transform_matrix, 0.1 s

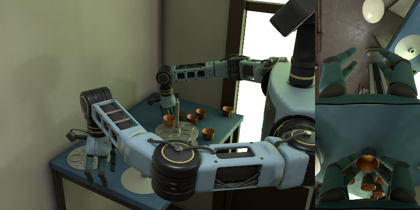R 466 -491 34, -12 -6 -99, 44 -90 0, 32, tips 19 -24 130, 19 24 130, -19 24 130, -19 -24 130. L 552 149 202, 0 0 -100, 0 -100 0, 49, tips 19 33 131, 19 -32 131, -19 -32 131, -19 32 131. Base. Camera 247 927 825, 17 -88 -45, -98 -19 0
right matrix: 0.889 0.442 -0.123 0.466 0.437 -0.897 -0.063 -0.491 -0.139 0.002 -0.990 0.034; gripper: 0.032; thumb: 0.019 -0.024 0.130; index: 0.019 0.024 0.130; middle: -0.019 0.024 0.130; ring: -0.019 -0.024 0.130
left matrix: 1.000 0.001 -0.002 0.552 0.001 -1.000 0.002 0.149 -0.002 -0.002 -1.000 0.202; gripper: 0.049; thumb: 0.019 0.033 0.131; index: 0.019 -0.032 0.131; middle: -0.019 -0.032 0.131; ring: -0.019 0.032 0.131
base: 0.000 0.000 0.000

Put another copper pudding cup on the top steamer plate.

right matrix: 0.889 0.442 -0.123 0.466 0.437 -0.897 -0.063 -0.490 -0.138 0.002 -0.990 0.060; gripper: 0.018; thumb: 0.019 -0.019 0.129; index: 0.019 0.018 0.129; middle: -0.019 0.017 0.129; ring: -0.019 -0.016 0.128
left matrix: 1.000 0.001 -0.001 0.552 0.001 -1.000 0.002 0.149 -0.001 -0.002 -1.000 0.203; thumb: 0.019 0.032 0.131; index: 0.019 -0.033 0.131; middle: -0.019 -0.033 0.131; ring: -0.019 0.033 0.131
